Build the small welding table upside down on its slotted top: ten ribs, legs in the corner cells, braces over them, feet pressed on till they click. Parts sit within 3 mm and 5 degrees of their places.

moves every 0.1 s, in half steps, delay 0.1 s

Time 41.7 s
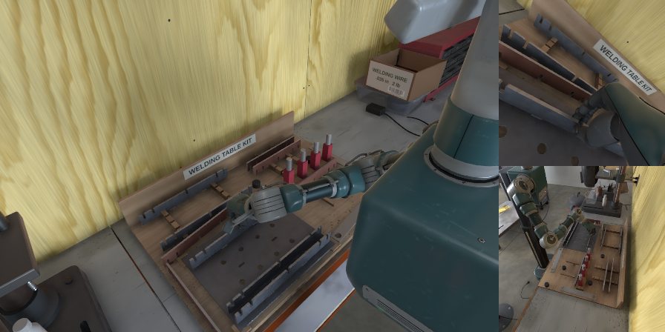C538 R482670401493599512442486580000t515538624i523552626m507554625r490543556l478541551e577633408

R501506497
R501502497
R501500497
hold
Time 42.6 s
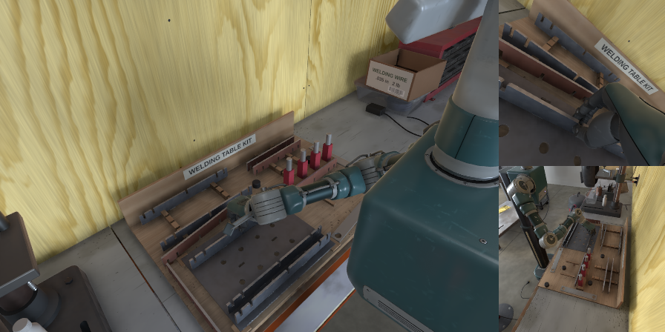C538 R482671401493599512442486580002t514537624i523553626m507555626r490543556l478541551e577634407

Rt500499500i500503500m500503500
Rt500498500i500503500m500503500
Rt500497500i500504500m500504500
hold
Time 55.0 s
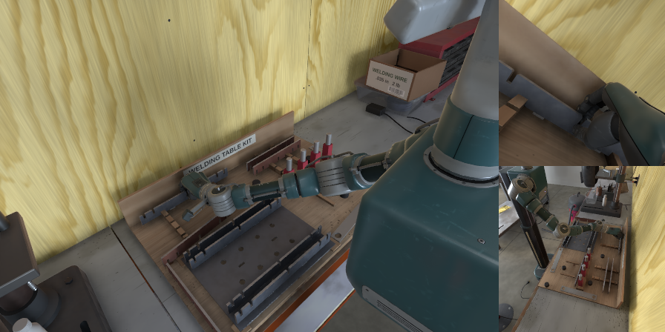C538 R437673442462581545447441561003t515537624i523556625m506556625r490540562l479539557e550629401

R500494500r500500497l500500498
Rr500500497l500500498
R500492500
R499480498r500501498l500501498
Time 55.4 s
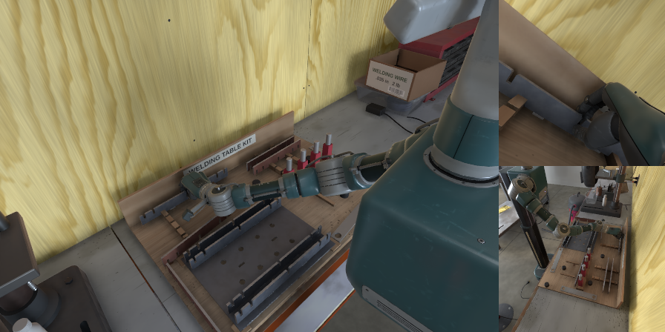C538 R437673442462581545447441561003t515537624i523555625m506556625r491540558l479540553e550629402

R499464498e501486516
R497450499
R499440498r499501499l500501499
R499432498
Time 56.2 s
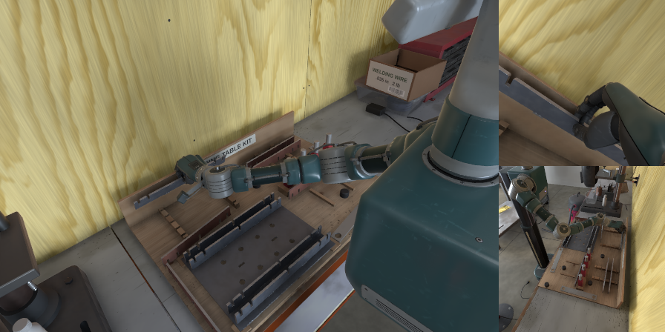C538 R437653442461581545447441561001t515539623i523555625m506555625r490543556l478541551e553623409

R515426483497498495500e509474525
R535436462493498493500e522484522
R555456442492498491500e537496519
R566484430492498491500e545508513
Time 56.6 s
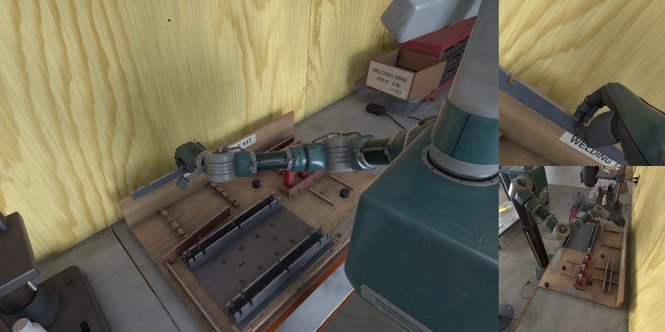C538 R444641435465584541444446563001t515539624i523555625m506555625r490543556l478541551e558620414

R569504427492498491500e545514506
R571522426491498489500e546520501
R573528425491498489500e545520496
R573532422491498489500e544522495
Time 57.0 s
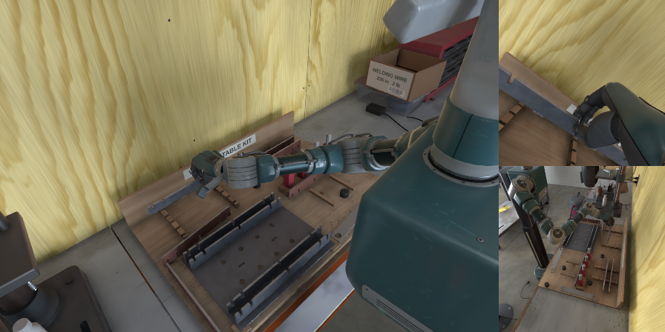C538 R458644422469588535440453565001t515539624i523555625m506555625r490543556l478541551e566623415

R573530422491498489500e543522493
R573530422491496489500e541522490
R573530422492496488500e540520488
R573532422492498488500e538520485
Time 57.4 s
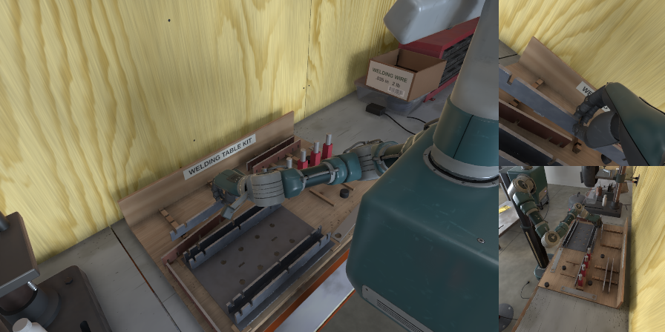C538 R474651406475593529435462566001t515539624i523555625m506555624r490543556l478541551e575628413

R573532422491498489500e538520485
R572532424491498489500e537520483
R567532431493498490500e534520482
R549534448494498492500t500515495m499494497e528516484
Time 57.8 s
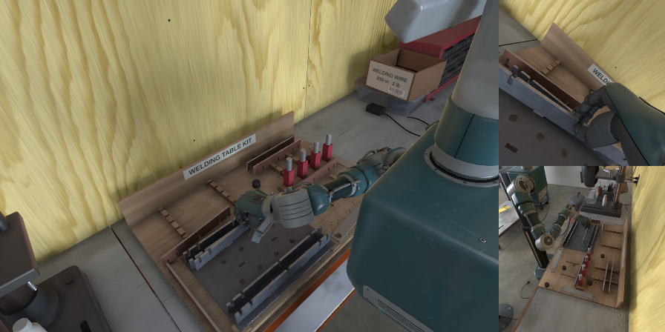C538 R490658390482596523431471567001t515539624i523555625m506555625r490543556l478541551e584632409

R528532467496498493500e519512489
R512518485498500497500e508504494
R503506493
hold
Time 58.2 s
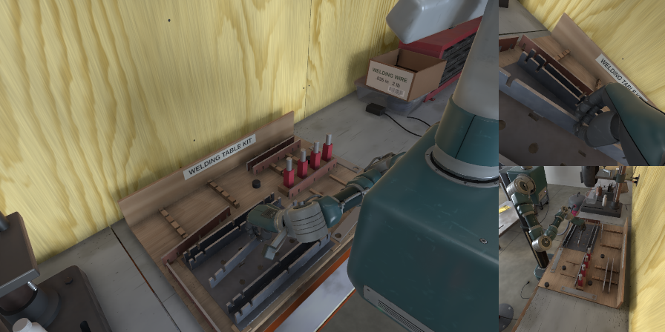C538 R496664385485597520430475567001t515539624i523555625m506555625r490543556l478541551e588635407

hold
R501500497494506499500
R501506497491510497500
R501510497489512498500
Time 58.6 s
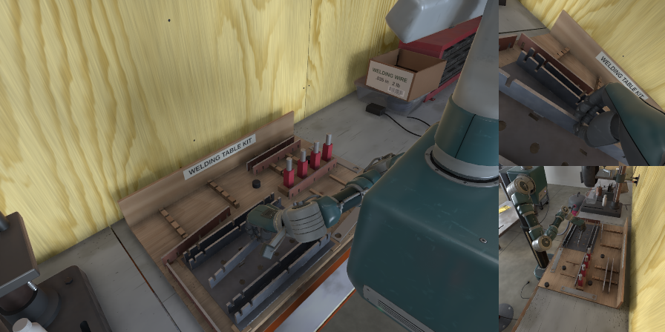C538 R496665385486597518432478569001t515539624i523555625m506555625r490543556l478541551e588635406

R499510496492510498500
R499504498494506499500
hold
hold
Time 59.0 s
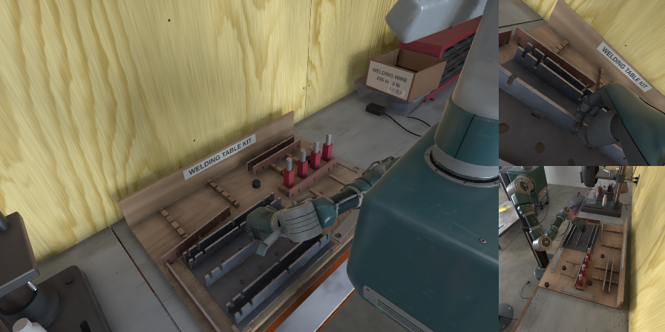C538 R496668385489599513435483574001t515539624i523555625m506555625r490543556l478541551e587637404

hold
R501502497502500499500
R501508497502498499500
R501510497501498497500
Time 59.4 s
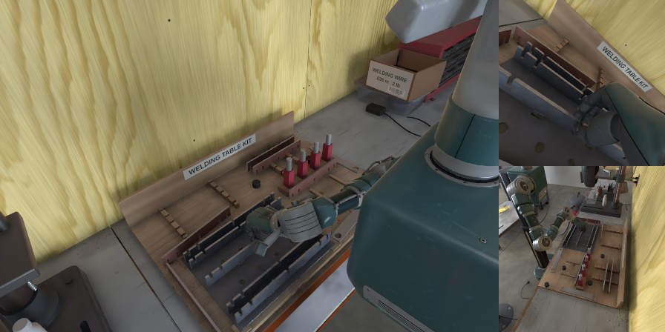C538 R496669385489599513435483574001t515539624i523555625m506555625r490543556l478541551e587637404

R501506497
R499506496
R499506496
R502506496
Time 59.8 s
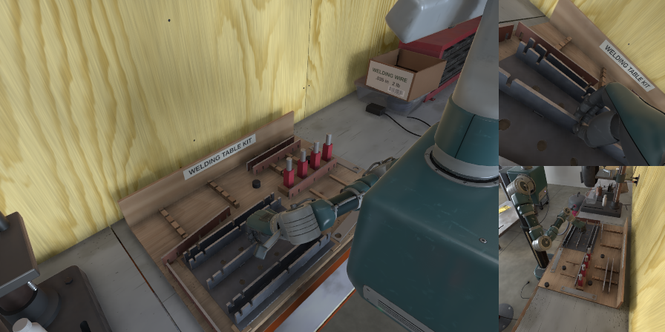C538 R496670385490599513435483574001t515539624i523555625m506555625r490543556l478541551e587637404

R502506499
R502508499
hold
hold
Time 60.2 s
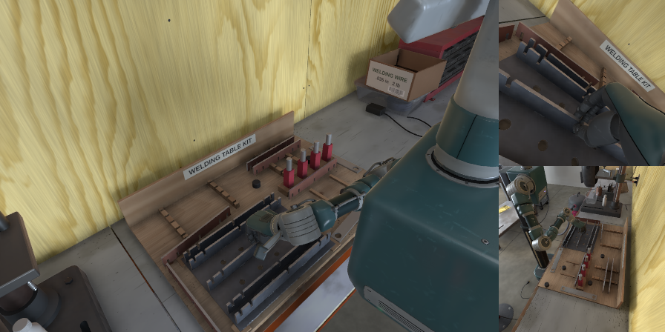C538 R496671385489599513435483574000t515540624i523555625m506555625r490543556l478541551e588637404

R502494496
R502484496
R499476498e494494509
R499470498501500502500e493490512
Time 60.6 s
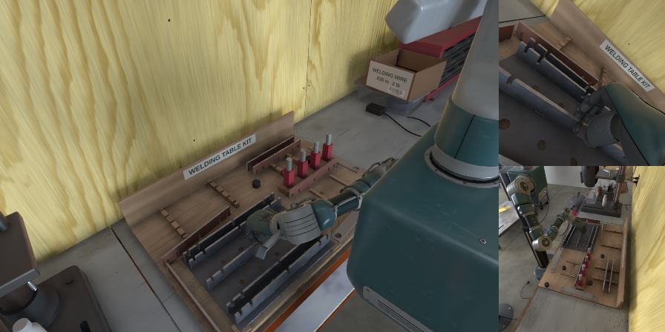C538 R496669385490599513435484574001t515540624i523555625m506555625r490543556l478541551e587637404

R501478497
hold
hold
hold
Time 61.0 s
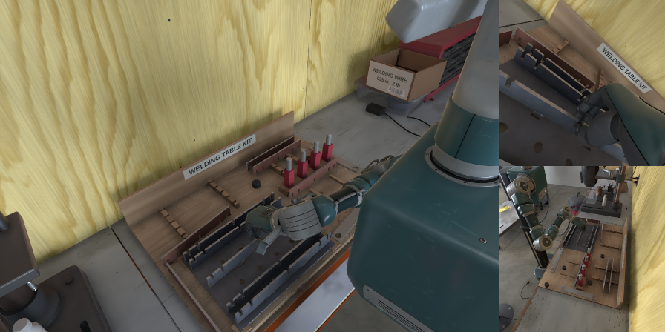C538 R496666385490599514435483574001t515540624i523555625m506555625r490543556l478541551e586636405

hold
hold
R499498496
hold
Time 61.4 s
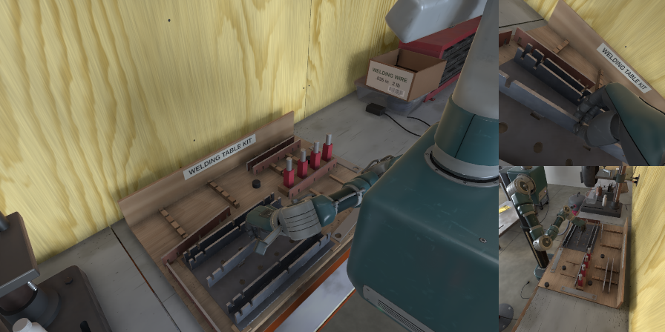C538 R496666385490599514435483574001t515540624i523555625m506555625r490543556l478541551e586636405

R498496497
hold
hold
R501504497496502501500
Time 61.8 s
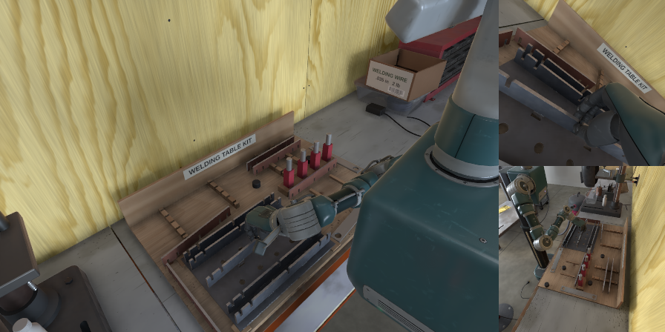C538 R496667385490599514435483574001t515540624i523555625m506555625r490543556l478541551e586636405

R502514496493502500500
R503514498
R502508499
R499506498
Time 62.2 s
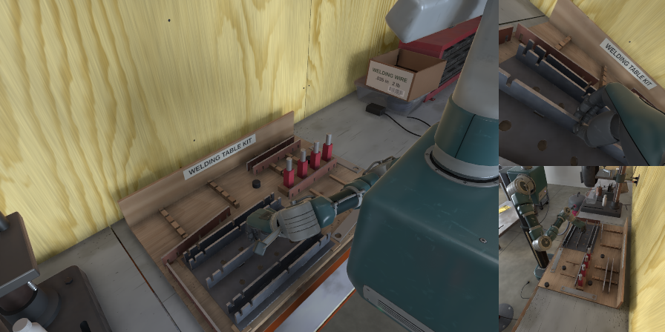C538 R496670385490599510435486575001t515540624i523555625m506555625r490543556l478541551e588637404

R501506497
R501506497
R501508497
hold
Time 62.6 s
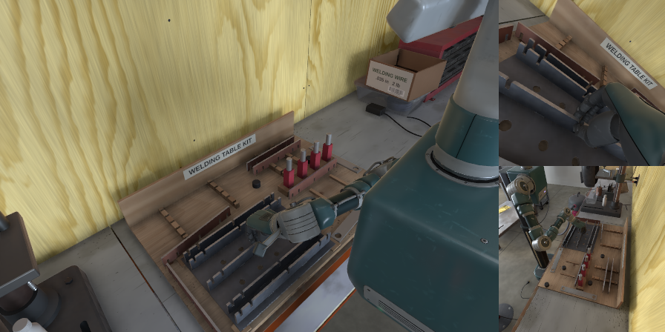C538 R496671385489599511435485575000t514540624i523555625m506555625r490543556l478541551e588637404

hold
R501496497
R501484497
R501474497
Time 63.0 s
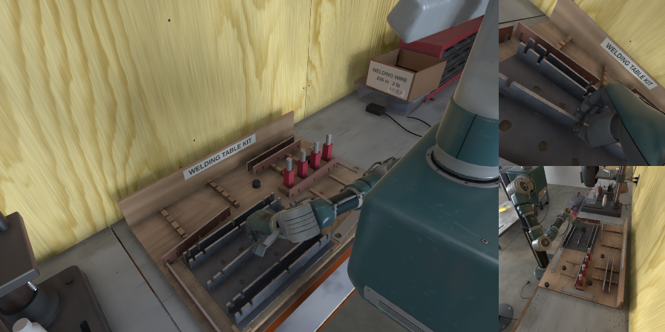C538 R496670384490599510435486575001t514540624i523555625m506555625r490543556l478541551e588637404

R499470496501500502500
R499480496
hold
R499494498
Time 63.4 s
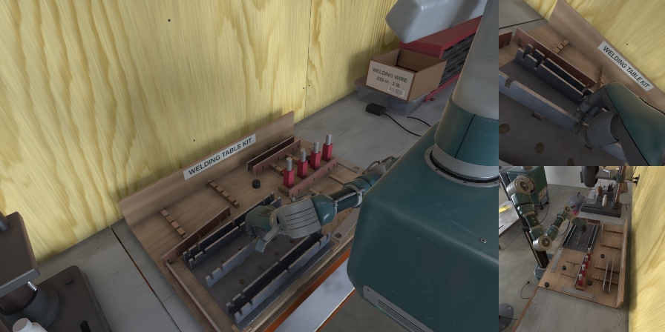C538 R496667384490599511435485575001t514540624i523555625m506555625r490543556l478541551e587637404

hold
hold
hold
R502502496498502501500e502498503
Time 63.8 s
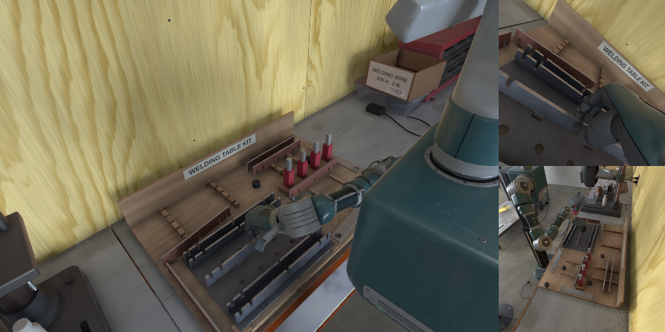C538 R496666385490599511435485575001t514540624i523555625m506555625r490543556l478541551e587637404

R502510496498504501500e506500501
R502510499e504500499
R501506497e504500499
R501504497e506500501
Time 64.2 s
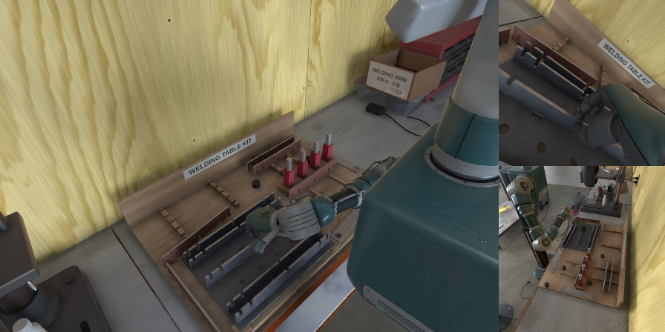C538 R496669385489599510437485576001t514540624i523555625m506555625r490543556l478541551e587637404

R501506497e504500499
R501506497e503500501
R501506497e503500501
R501506497e503500501
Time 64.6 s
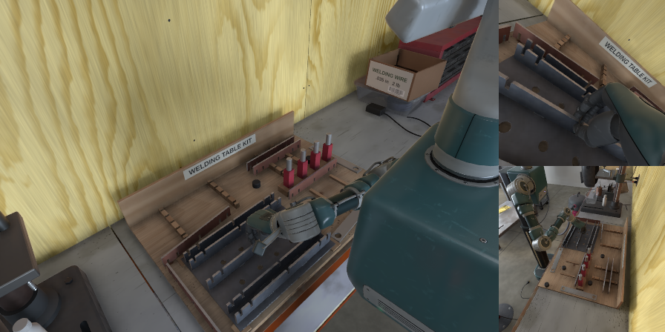C538 R496671384489599510437486576001t514540624i523555625m506555625r490543556l478541551e588637404

R501504497
hold
hold
hold
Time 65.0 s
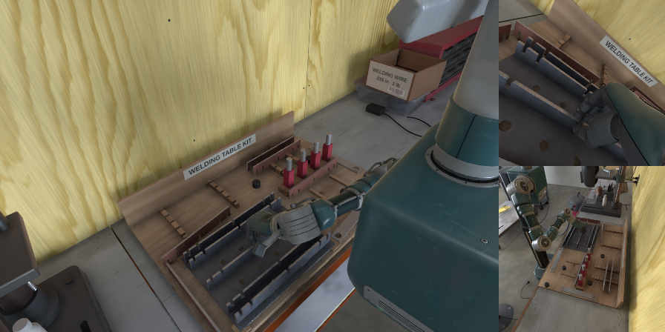C538 R496672384489599510437485576000t514540624i523555625m506555625r490543556l478541551e588637404

R499502498t500507497i500497499m500496498
R499500498t500499500i500499500m500499500
Ri500501500m500501500
R499500498t500499500i500502500m500502500
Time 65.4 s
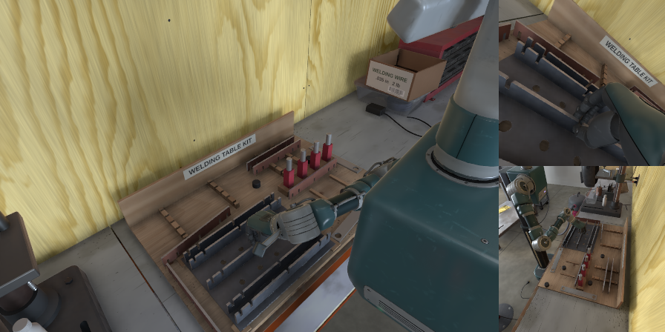C538 R496671385489599510437485576003t514537624i523555625m506556625r490543556l478541551e588637404

R499500498t500499500i500503500m500503500
Rt500498500i500503500m500503500
hold
hold
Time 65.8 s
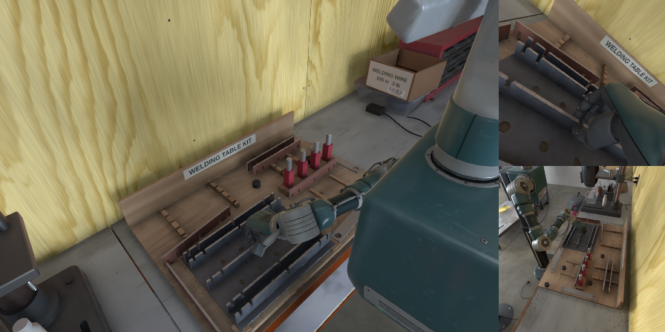C538 R496672385489599510437486576008t514536624i523558625m506559625r490543556l478541551e588637404

R501480497
R501458497
R499438496t500499500r500498502l500499502
R498430497t501499500i500501500r500498504l500499503e478488517
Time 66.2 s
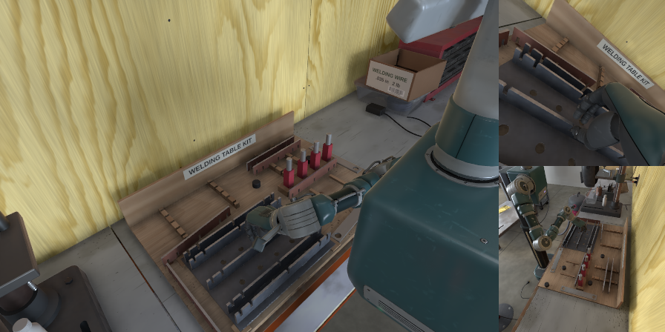C538 R496664385489599510437485576009t514535624i523559625m506559625r490543556l478541552e586636405

R499448498t501499500m500501500e481488515
R501474497r500499506l501499505
R501492497t500499500
Rr500500504l501499504
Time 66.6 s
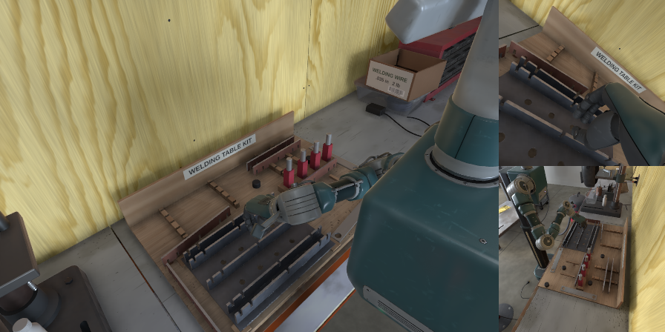C538 R496657385489599510437486576011t515534624i523560625m506560625r490540563l479539557e583635407

Rr500500502l500500502
Rr500500502
Rl500500501 B500499500
B499493500
B499483500
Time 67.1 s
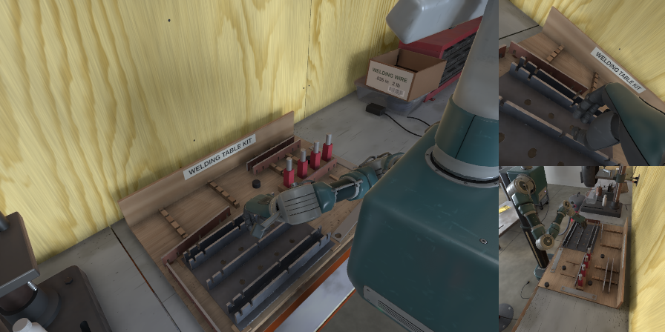C538 R496657385489599510437486576012t515533624i523560625m506560625r490540566l479539559e583635407

R504498499498500501500 B498471500
R506500501 B497460500
B497454500
B497453500
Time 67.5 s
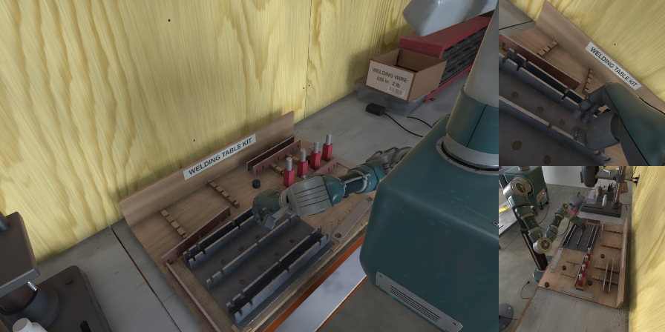C538 R504657391489599509437486576012t515533624i523560625m506560625r490540566l479539560e592635414

B497456500
B497462500
B498471500
B499483500
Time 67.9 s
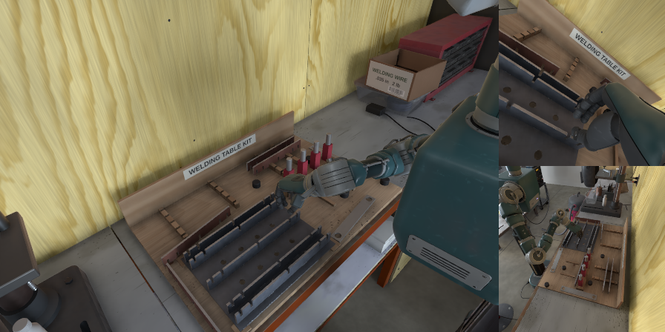C538 R520657406489599509437486576012t515533624i523560625m506560625r490540566l479539560e608635428

B500494500
hold
hold
hold
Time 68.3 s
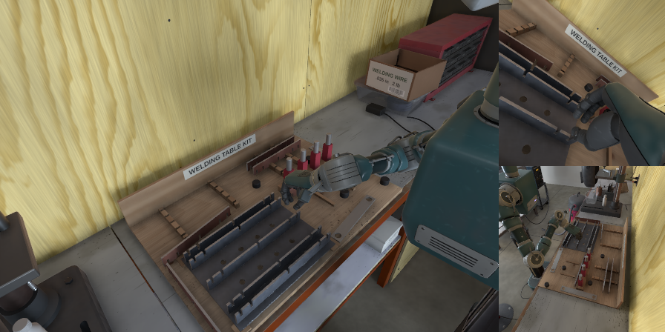C538 R522657407489599509437486576012t515533624i523560625m506560625r490540566l479539560e609635429

hold
hold
hold
hold
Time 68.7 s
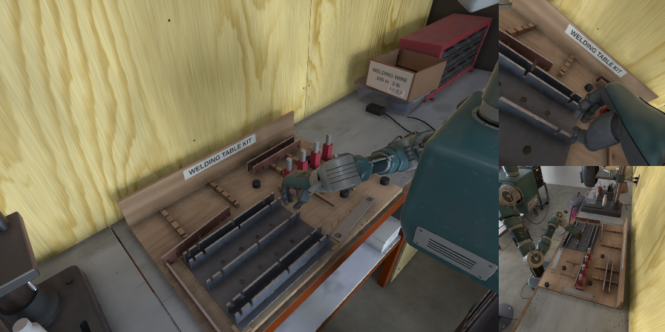C538 R522657407489599509437486576012t515533624i523560625m506560625r490540566l479539560e610635429

R486500486500492500500t500498500i500502500m500502500
R472502476500482500500t500493500i500508500m500507500
R463502469503476501500t500491500i500510500m500509500
R458502466503474501500i500507500
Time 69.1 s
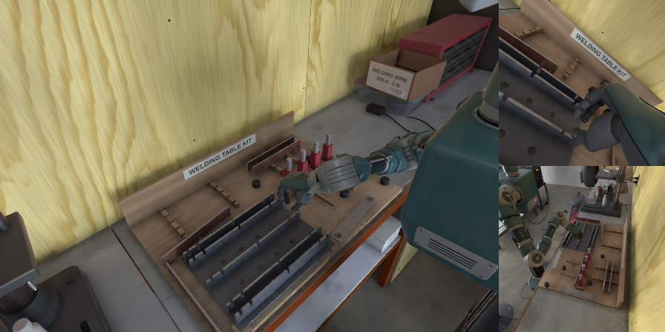C538 R519657405488599508432486572017t515531624i523563625m506563625r490540566l479539560e608635429

R452502460501470502500
R447502456501466502500e466490506
R443502454501464502500
R443504454501462502500
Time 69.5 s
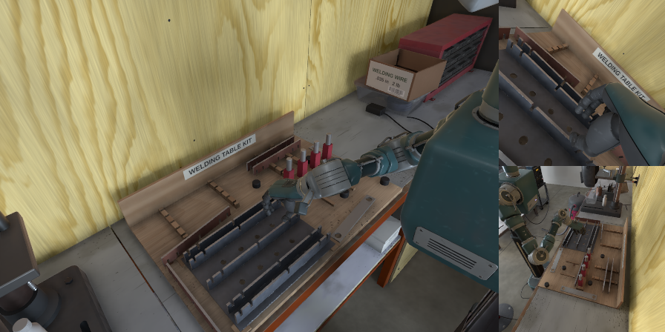C538 R509658397486599507418485555030t515524624i523570625m506570625r490540566l479539560e601634429

R445504453501462502500
R445502453501464502500
R444502456499464503500e458484502
R444504456499464503500e459482503
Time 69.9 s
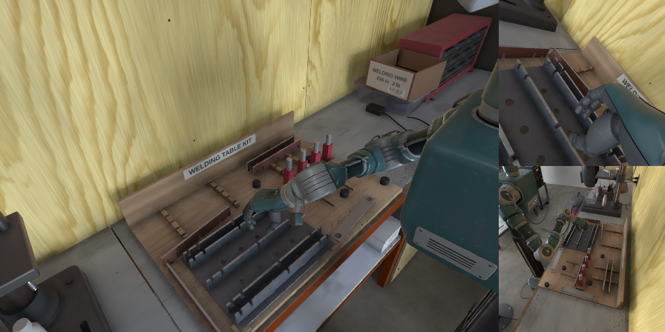C538 R497658387484599504406484531030t515524624i523570625m506570625r490540566l479539560e592632428

R444504456499464503500e457482500
R443504454501464502500e455480497
R443502454501464502500e452478496
R443502454499464503500e451476494
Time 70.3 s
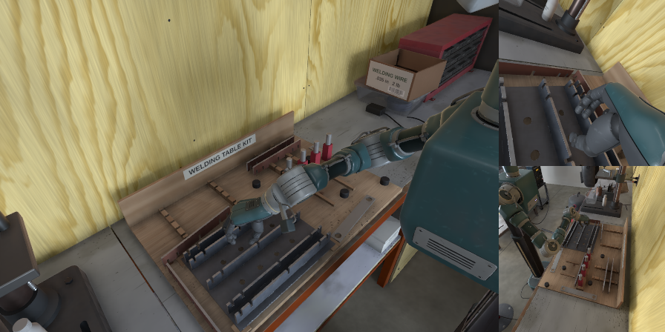C538 R485660378483598500402483504030t515524624i523570625m506570625r490540566l479539560e582628428

R444504456499464503500e450476493
R444504456499466503500e447472489
R444502456499466503500
R446504454499464503500
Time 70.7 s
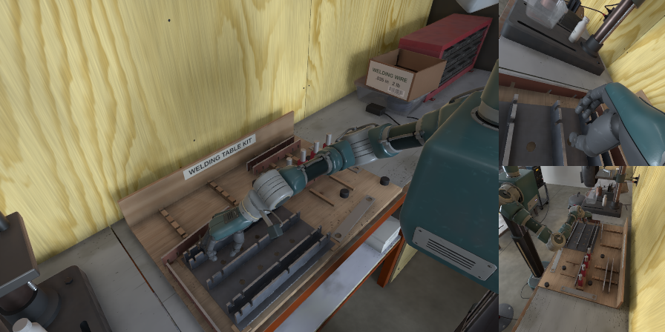C538 R471660367482598495405481475030t515524624i523570625m506570625r490540566l479539560e567621425

R446504454499464503500
R444504456499464503500
R444506456499464503500
R449508459499466503500
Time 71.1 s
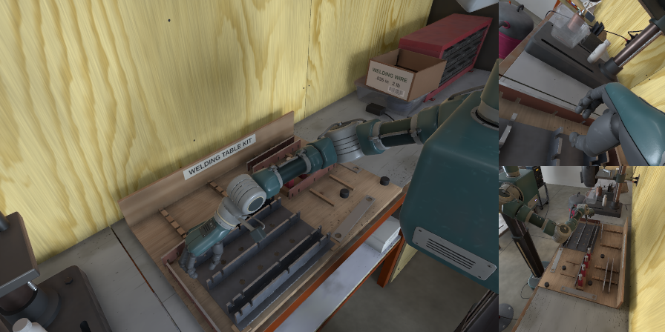C538 R459661357483598490415480451030t515524624i523570625m506570625r490540566l479539560e554613418

R464514471499474503500
R482518483499482503500
R494514492498490501500
R501504497500496500500
